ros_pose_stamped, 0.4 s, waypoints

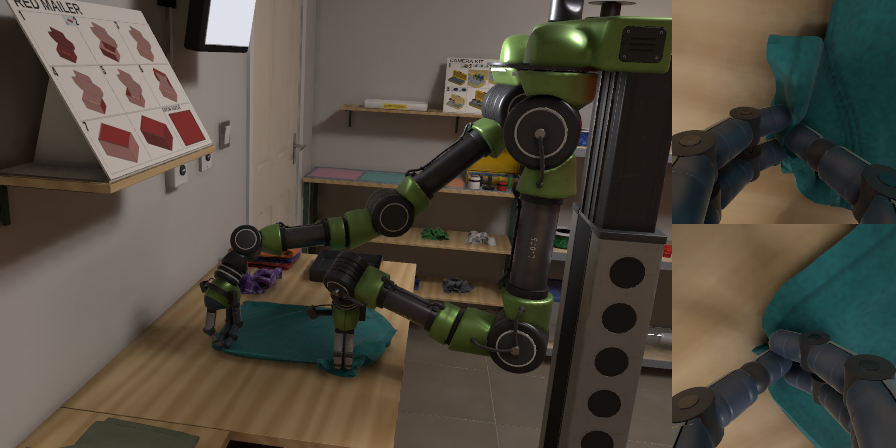R 707 36 23, 0 3 -100, -53 -85 -2, 0, tips 0 -4 145, 12 0 146, -12 6 147. L 415 82 31, 0 2 -100, 9 -100 -2, 0, tips 0 8 145, 12 -5 146, -12 -3 146. Base. Camera 261 1293 678, 15 -95 -27, -99 -16 4
right_pose: {position: {x: 0.7074, y: 0.0364, z: 0.0230}, orientation: {x: -0.962, y: 0.274, z: 0.005, w: 0.014}}
right_gripper: {position: 0.0000}
right_thumb: {thumb_x: 0.0000, thumb_y: -0.0039, thumb_z: 0.1449}
right_index: {index_x: 0.0115, index_y: 0.0001, index_z: 0.1456}
right_middle: {middle_x: -0.0115, middle_y: 0.0063, middle_z: 0.1470}
left_pose: {position: {x: 0.4152, y: 0.0818, z: 0.0307}, orientation: {x: -0.999, y: -0.043, z: 0.000, w: 0.010}}
left_gripper: {position: 0.0000}
left_thumb: {thumb_x: 0.0000, thumb_y: 0.0085, thumb_z: 0.1452}
left_index: {index_x: 0.0115, index_y: -0.0046, index_z: 0.1464}
left_middle: {middle_x: -0.0115, middle_y: -0.0035, middle_z: 0.1464}
base: {forward: 0.0000, left: 0.0000, turn_left: 0.000}

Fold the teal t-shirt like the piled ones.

right_pose: {position: {x: 0.7079, y: 0.0298, z: 0.0409}, orientation: {x: -0.959, y: 0.273, z: 0.021, w: 0.073}}
right_thumb: {thumb_x: 0.0000, thumb_y: 0.0179, thumb_z: 0.1320}
right_index: {index_x: 0.0115, index_y: -0.0152, index_z: 0.1370}
right_middle: {middle_x: -0.0115, middle_y: -0.0119, middle_z: 0.1381}
left_pose: {position: {x: 0.4133, y: 0.0542, z: 0.0682}, orientation: {x: -0.998, y: -0.043, z: -0.001, w: 0.055}}
left_gripper: {position: 0.0003}
left_thumb: {thumb_x: 0.0000, thumb_y: -0.0128, thumb_z: 0.1335}
left_index: {index_x: 0.0115, index_y: 0.0119, index_z: 0.1379}
left_middle: {middle_x: -0.0115, middle_y: 0.0127, middle_z: 0.1379}
base: {forward: 0.0000, left: 0.0001, turn_left: 0.001}
